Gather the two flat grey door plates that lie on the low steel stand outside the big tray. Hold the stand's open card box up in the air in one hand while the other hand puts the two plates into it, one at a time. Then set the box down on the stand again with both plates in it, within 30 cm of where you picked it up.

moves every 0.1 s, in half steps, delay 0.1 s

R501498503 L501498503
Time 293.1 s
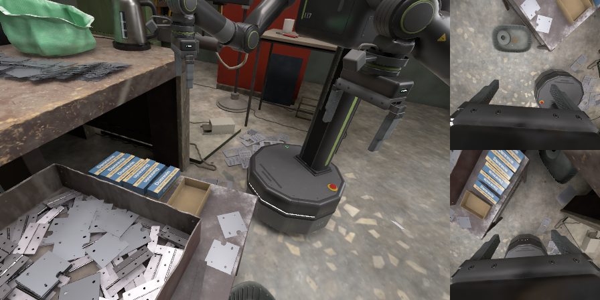C535 R472564431500600500458500591110e521535479 L571558353500600500458500591110e639530352

R501496496497496501500 L494498500499500502500
R503492486497492503460 L483496494498500506460
R506484468493484506460 L464494487495502509460
R507476447488474510460 L442492478493502514460
R507472430484466513460 L422492469490502520460
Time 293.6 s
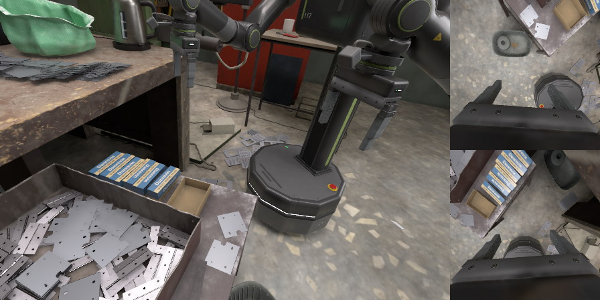C535 R473561423496600495447502585090e522533476 L563557350493600497458500591084e633533353

R509466418482460515460 L411490464490502522460
R511464412482456515460 L405488462489502524460
R511462412482456515460 L401488461488502526460
R511462412479458516460 L403488462488502526460
R511462412479458516460 L403486462486502525461
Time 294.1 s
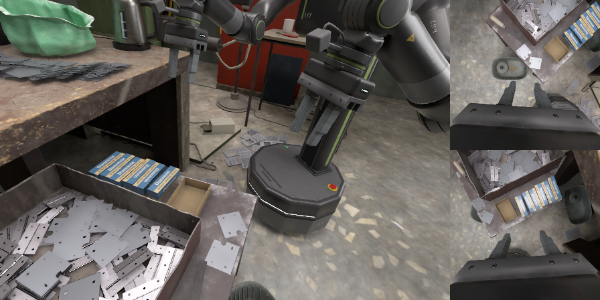C535 R475552399488596475417504556047e524524468 L537555339472595489460499592024e615539356

R511464419482460515468 L403486462486502525500
R512466428482464513500 L401486461488504526500
R510474446486472510500 L409486464489504524500
R506480466491480507500 L420488468488502521500
R504488484494490504500 L438490477491500518500
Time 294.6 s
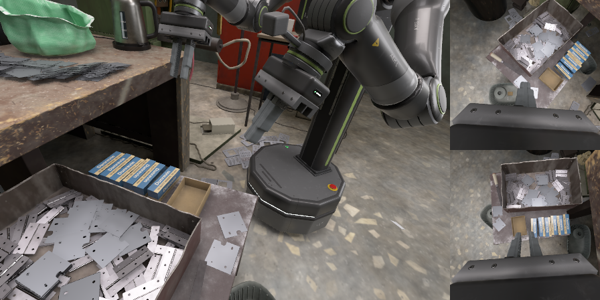C535 R477545381488591459404500529015e523513463 L511552329452586481463500593000e599539360

L461490485493500512500
R503498503 L481494493495500507500
L494496500
hold
hold
hold
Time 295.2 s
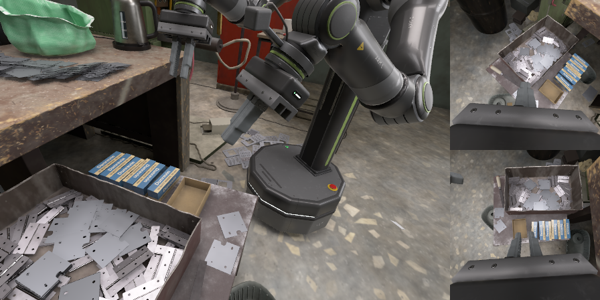C535 R477544380488590458404500528015e523513463 L505551327447582479463500593000e596539361

hold
R502498505 L501496503
R504496508
hold
L503496503
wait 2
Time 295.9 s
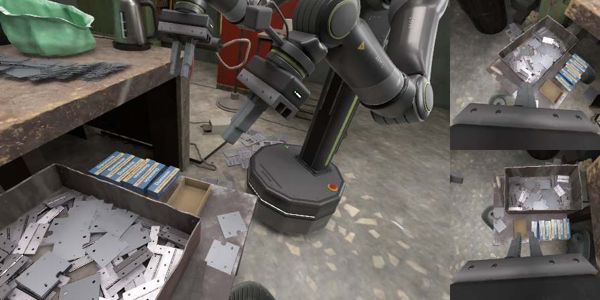C535 R477544380488590458404500528015e523514463 L506551327447582479463500593000e596539361

R501500503
R500504504e496500499 L501504503e496506500
R500512504e496508499 L501514503e496516500
R502522505e496516499 L499522502e496524500
R503528503e496524499 L499528502e496530500
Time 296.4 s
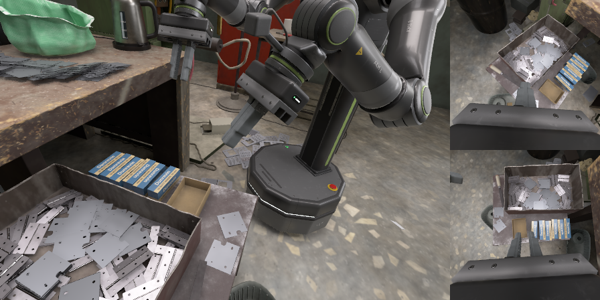C535 R477547380488590458404500528015e523517463 L506554327447582479463500593000e596542361

R503536503e496532499 L501534503e496538500
R501542503e496536499 L501542503e497544501
R501548503e498538499 L501548503e497546503
R500552504e498540499 L501552503e498546506
R502546505e498538499 L501544503e497542503
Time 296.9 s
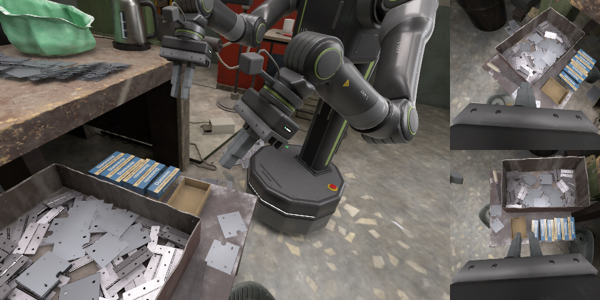C535 R477560380488590458404500528015e523529463 L506567327447582479463500593000e596554362

R503538503e498534499 L501538503e496540500
R503536503e496534499 L501536503e496540500
R503538503e496534499 L501538503e496540500
R501536503e496534499 L501536503e496540500
R501542503e496536499 L501542503e497542501
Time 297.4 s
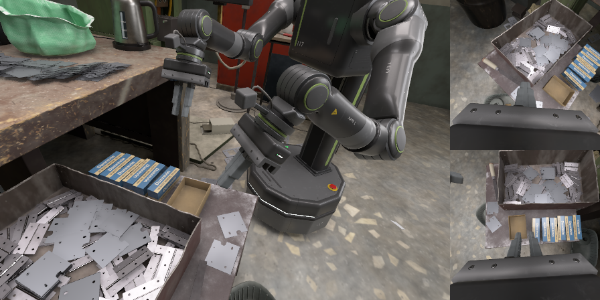C535 R477572380488590458404500528015e523540463 L506578327447582479463500593000e596566362

R500540504e496536499 L501540503e497542501
R502540505e498536499 L501540503e497542501
R503538503e498534499 L501536503e496540500
R501538503e496534499 L501536503e496540500
R501538503e496534499 L500538500e496542500
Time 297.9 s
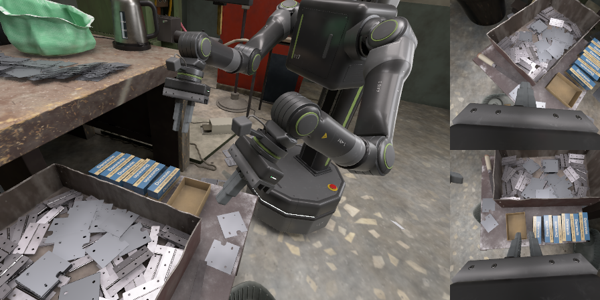C535 R477583380488590458404500528015e523552463 L506590327447582479463500593000e596577362

R501540503e498538499 L500542500e497542501
R503540503e498536499 L501538503e497542501
R503540503e498536499 L501538503e497540501
R501536503e496534499 L501536503e497540501
R501540503e496536499 L501540503e497542501
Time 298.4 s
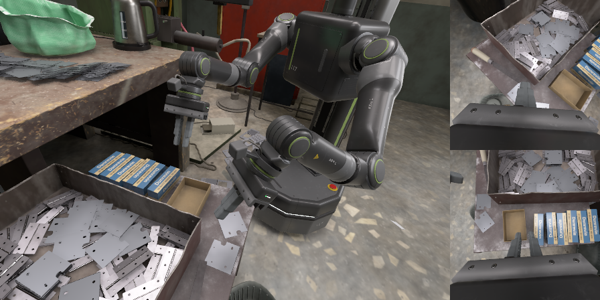C535 R477595380488590458404500528015e523563463 L506601327447582479463500593000e596589362

R500540504e498538499 L501540503e497542501
R500540504e498536499 L501538503e497540501
R501536503e496534499 L499536502e497538501
R501536503e498534499 L500536500e497540501
R501538503e498536499 L502540501e497542501
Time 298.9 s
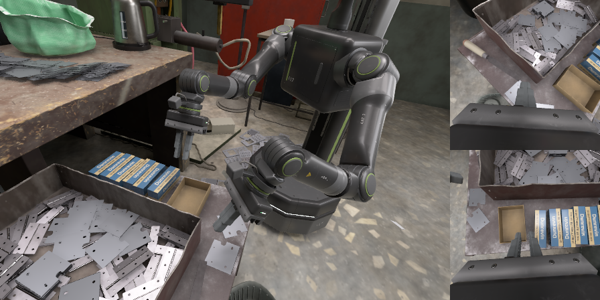C535 R477606380488590458404500528015e523574463 L506613327447582479463500593000e596600362

R501542503e498538499 L501540503e497542501
R501540503e498538499 L501538503e497542501
R503536503e498536499 L499536502e496540500
R501530503e496532499 L500530500e496538499
R501524503e496526499 L501522503e496532499
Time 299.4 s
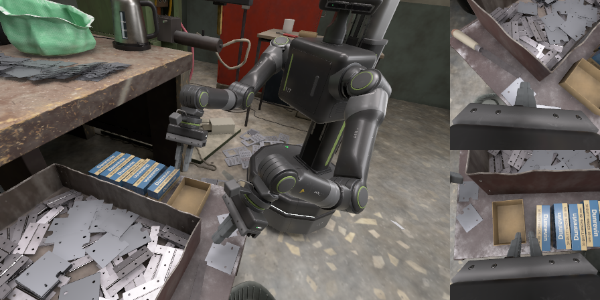C535 R477617380488590458404500528015e523586463 L506623327447582479463500593000e596611361

R501514503e496516499 L501514503e498520499
R501506503 L499506502
hold
hold
L502500501
hold
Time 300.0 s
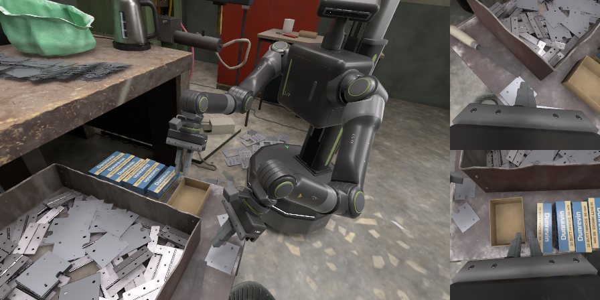C535 R477619380488590458404500528015e523588463 L506626327447582479463500593000e596614361

hold
R503498503 L501504503
L502514501
L503528499
L503538499
L504534500
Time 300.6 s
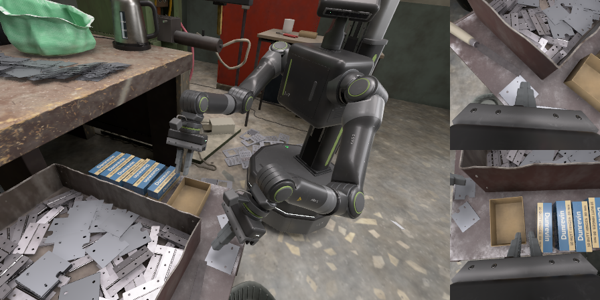C535 R477619381488590458404500528015e523588463 L506630327447582479463500593000e597616363

L504524500
L515512495
L533510491
L543510488
L538510489
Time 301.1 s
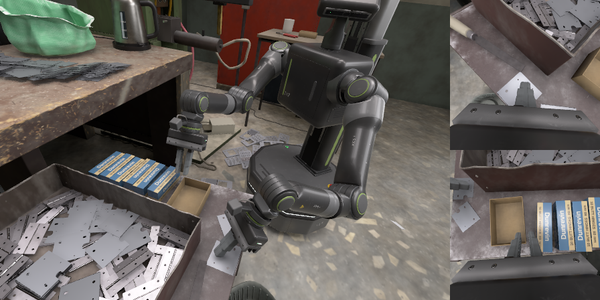C535 R477619381488590458404500528015e523588463 L510634325446581478463500593000e603617362

L526510493501500498500
hold
hold
hold
L507510498
L509510499
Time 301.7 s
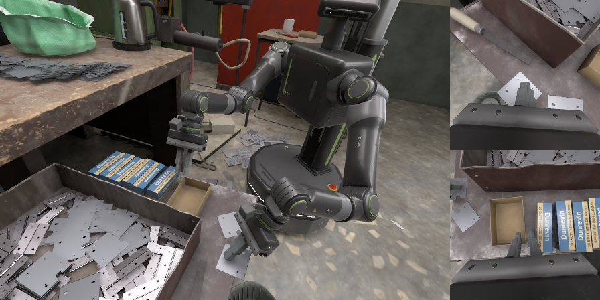C535 R477619381488590458404500528015e523588463 L514634324445581479464500593000e607617360

L510510497
L509510499
hold
hold
hold
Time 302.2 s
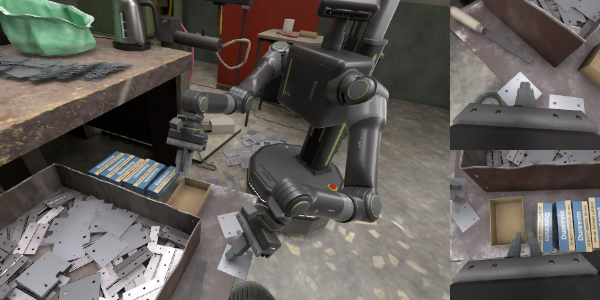C535 R477619381488590458404500528015e523588463 L515634324445581479464500593000e608616360

L504500500
L506488502
L501470509
L497454518500502500500
L496458535500504500500
R501498503 L493470553501506498500
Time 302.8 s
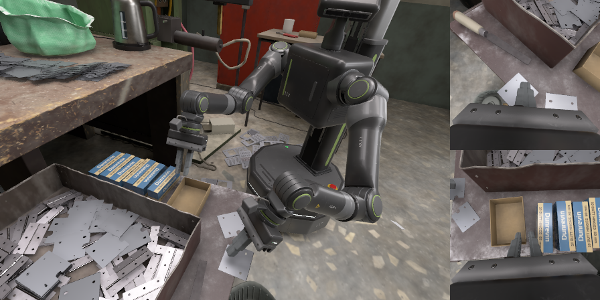C535 R477619380488590458404500528015e523588463 L515628326446582479464500593000e607614358

L490488571501508498500
L491502580500508500500
L493508574500506500500
L495506564500506500500
L498502546
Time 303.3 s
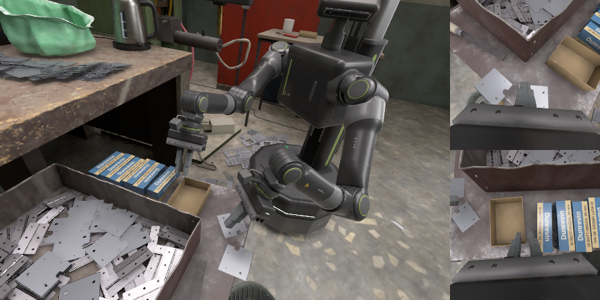C535 R477619380488590458404500528015e523588463 L513626345445582483470500595000e602622367

L500500528
L501498513
L500498504
hold
hold
L499508502
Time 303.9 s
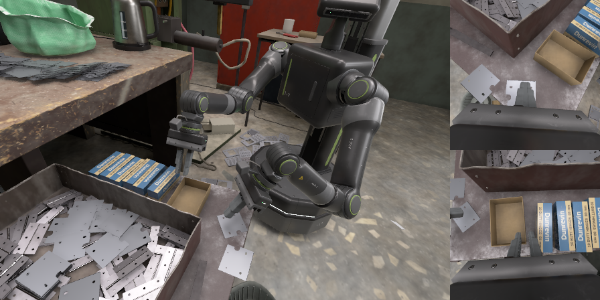C535 R477619380488590458404500528015e523588463 L513627350445582484471500596000e601624369

L499520502
L501530503
L502532501
L506524500
L513512499
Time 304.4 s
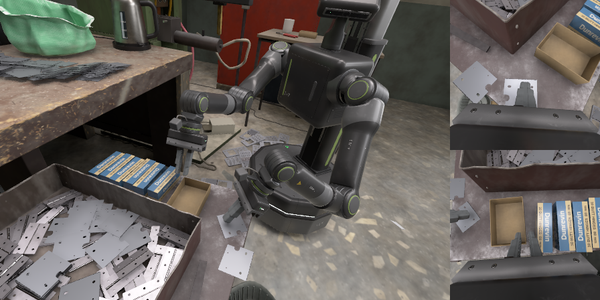C535 R477619380488590458404500528015e523588463 L513634350445582484471500596000e604627372

L529508496
L543508493
L543508493
L534508496501500498500
L520508497
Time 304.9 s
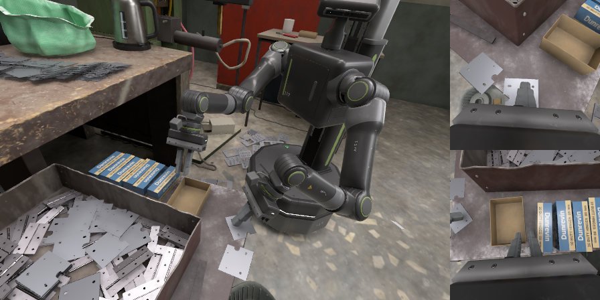C535 R477619380488590458404500528015e523588463 L521634349444581483472500596000e614626368

hold
hold
hold
L504498500
L506488500501502498524
L512476502504508501500
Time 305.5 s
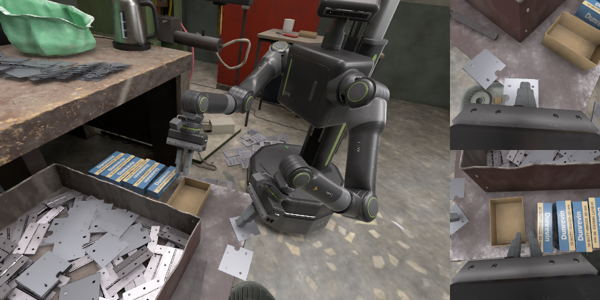C535 R477619380488590458404500528015e523588463 L522634348445582484472500596000e615625367

L521470506507512503500
L534474506511518506500
L541480509514524507500
L548480516518526509500
L549476518520524510500
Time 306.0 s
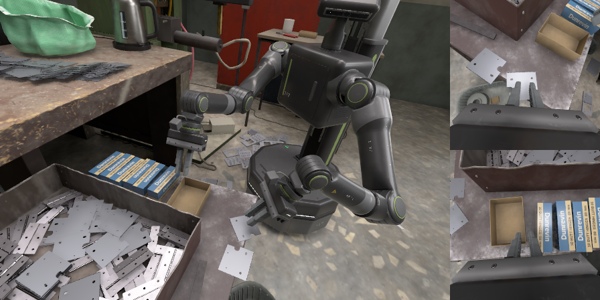C535 R477619380488590458404500528015e523588463 L530628350440580501488489599024e632612356

L548470520522518510500
L543466522524514511500
L533470525527510512500
L522476527534504513500
L508488529539498515500
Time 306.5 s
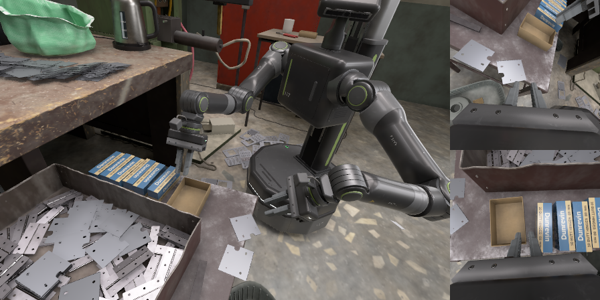C535 R477619380488590458404500528015e523588463 L541620355434570527504466594024e650594350

L498498529542494518500
L493504525544488519500
L490504522545486517500
L491506514545482517500
L492506505545480517500
